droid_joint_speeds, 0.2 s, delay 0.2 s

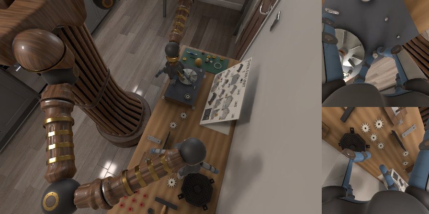R joints 70 86 -84 107 88 -96 -48, 632 -437 1136, 0 0 -100, 10 99 0, 44, tips 0 -32 179, 146 0 157, 0 32 179, -146 0 157. L joints 38 92 -116 130 -112 69 0, 501 102 961, 10 -1 -99, -10 -99 0, 21, tips 0 21 179, 132 0 169, 0 -20 179, -131 0 169. Torso joints 425. Base. Camera 563 -538 1938, -10 39 -91, 98 22 -2

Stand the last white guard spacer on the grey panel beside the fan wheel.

[0.00, 0.00, 0.00, 0.00, 0.00, 0.00, 0.00, 0.78, 0.000, 0.000, 0.000, 0.000, 0.000, 0.000, 0.000, 0.000, 0.000, 0.000, 0.000, 0.000, 0.03, 0.11, 0.12, 0.07, 0.15, 0.04, -0.02, 0.89, 0.000, 0.000, 0.000, 0.008, 0.000, -0.006, 0.000, 0.000, 0.000, -0.007, 0.000, -0.006, 0.001, 0.000, 0.000, 0.00]
